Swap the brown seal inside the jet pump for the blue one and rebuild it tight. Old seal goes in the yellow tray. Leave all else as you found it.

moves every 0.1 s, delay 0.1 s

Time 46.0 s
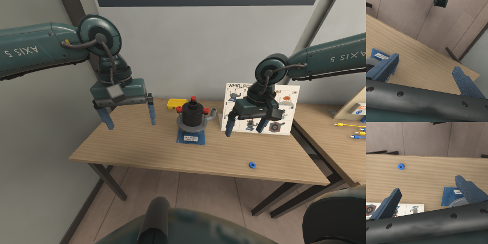C540 R555581331500600501402500483110e607498284 L463564319500600500402500481110e398520283 E490540

hold
R500503500 L500503500
R500510500e500509500 L500510500e500509500
R500518500e500518500 L500518500e500518500
R500523500e500522500 L500523500e500523500
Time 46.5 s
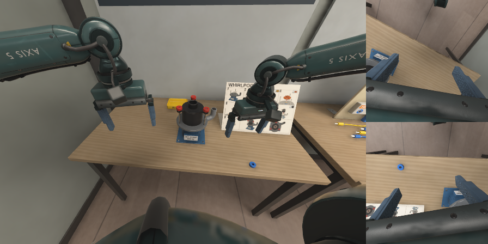C540 R555582331500600501402500483110e606498284 L463565319500600500402500481110e398520283 E490540

R500523500e500522501 L500523500e500523500
R500521500e500521500 L500521500e500521500
R500515500e500519498 L500515500e501517499
Le501509500
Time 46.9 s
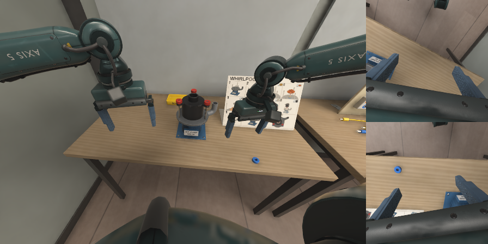C540 R555582331500600500402500483110e606498284 L463565319500600500402500481110e398520283 E490540

hold
R500500500 L500500500
hold
hold
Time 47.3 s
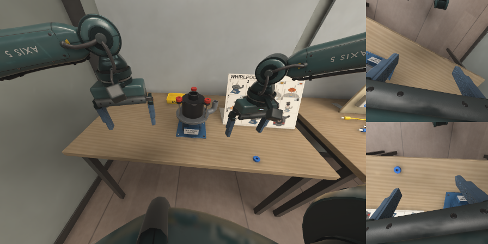C540 R555581331500600501402500483110e606498284 L463564319500600500402500481110e398520283 E490540

hold
B501501495
B503503487
B505505477
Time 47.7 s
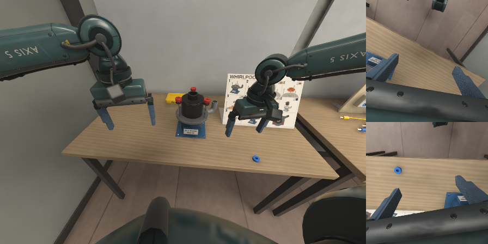C540 R555581331500600501402500483110e606498284 L463564319500600500402500481110e398520282 E490540

B507506468
B510507460
B512509452
B513511444
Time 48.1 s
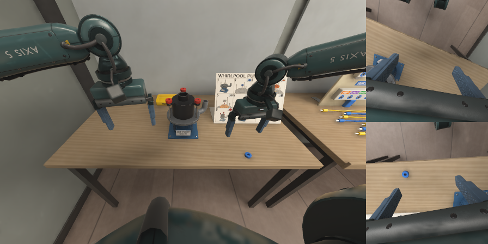C540 R555581331500600501402500483110e606498285 L463564319500600500402500481110e398520280 E490540

B514512438
B516513432
B518514427
B518514424
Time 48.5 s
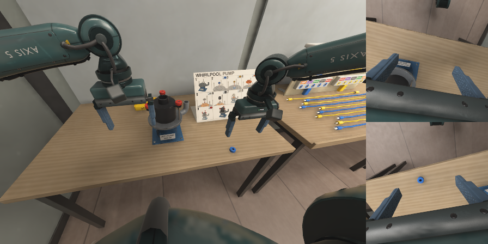C540 R555581331500600501402500483110e607498284 L463564319500600500402500481110e398520283 E490540

B519514421
B519514421
B519515420
B519515419
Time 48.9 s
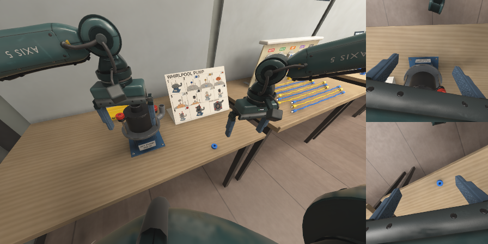C540 R555581331500600501402500483110e607498284 L463564319500600500402500481110e398520283 E490540

B519515423
B518514426
B517513429
B515512434
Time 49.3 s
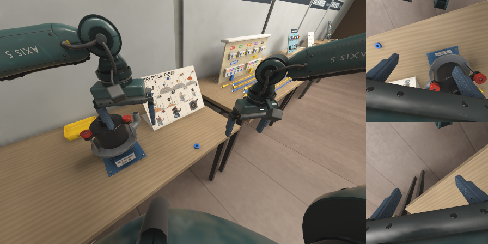C540 R555581331500600501402500483110e607498284 L463565319500600500402500481110e398520283 E490540

B514511441
B512510449
B510508456
B508507464
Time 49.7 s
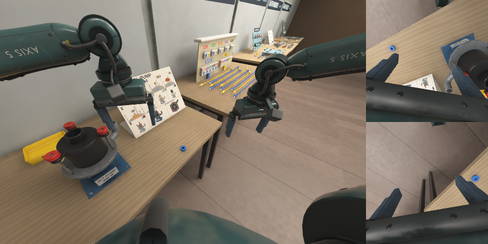C540 R555581331500600501402500483110e607498284 L463565319500600500402500481110e398520283 E490540

B507506472
B505504481
B502502490
hold
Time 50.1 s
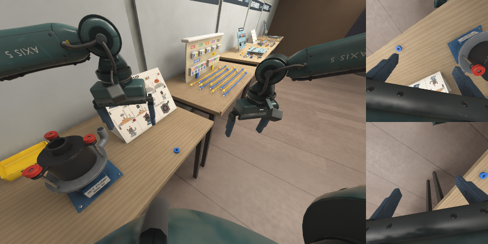C540 R555581331500600501402500483110e607498284 L463565319500600500402500481110e398520283 E490540

hold
hold
hold
hold
E503500
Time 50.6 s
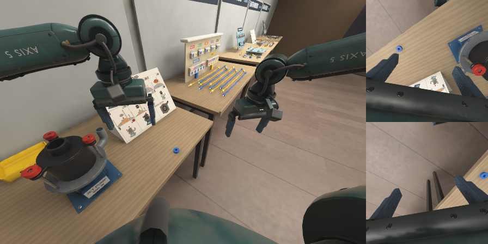C540 R555581331500600501402500483110e606498284 L463564319500600500402500481110e398520283 E490540

E521501
E552502
E585503
E608503
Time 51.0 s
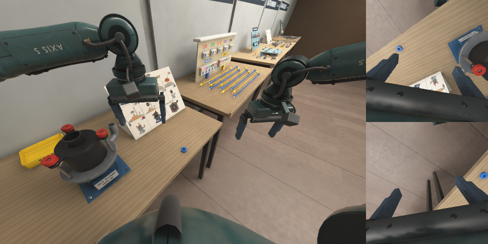C541 R572581320500600501400500500110e614498264 L479564325500600500400500499110e409520301 E501540

E613503
E599503
E567502
hold
